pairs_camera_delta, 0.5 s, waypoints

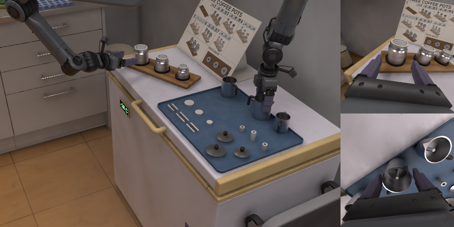R 352 -44 1639, -3 82 57, 11 57 -81, 82. L -187 -247 1913, 69 -18 70, 70 42 -58, 80. Base. Camera 951, 3 -82 -57

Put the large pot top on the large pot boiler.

R: position x=+0 y=+0 z=+0 rotation rx=+0.1 ry=-0.3 rz=-0.3 grip=-24 | L: position x=+0 y=+0 z=+0 rotation rx=+0.0 ry=-0.1 rz=+0.0 | base forward=+0 left=+0 turn_left=+0.0
